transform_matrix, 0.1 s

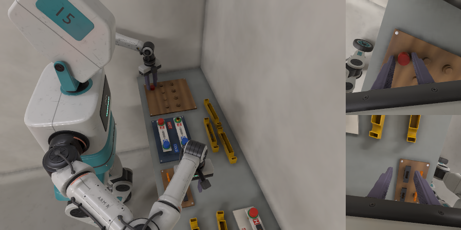R 428 -217 108, 0 0 -100, -99 -12 0, 53. L 301 520 23, 0 0 -100, 79 61 0, 42. Base. Camera 325 -643 991, 6 68 -73, 99 -10 -2
right matrix: 0.117 -0.993 -0.002 0.428 -0.993 -0.117 0.000 -0.217 0.000 0.002 -1.000 0.108; gripper: 0.053
left matrix: -0.608 0.794 -0.004 0.301 0.794 0.608 0.003 0.520 0.005 -0.002 -1.000 0.023; gripper: 0.042
base: 0.000 0.000 0.000

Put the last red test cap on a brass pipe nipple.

right matrix: 0.117 -0.993 -0.001 0.428 -0.993 -0.117 0.001 -0.217 -0.001 0.001 -1.000 0.108
left matrix: -0.608 0.794 -0.001 0.302 0.794 0.608 0.003 0.521 0.003 0.001 -1.000 0.019
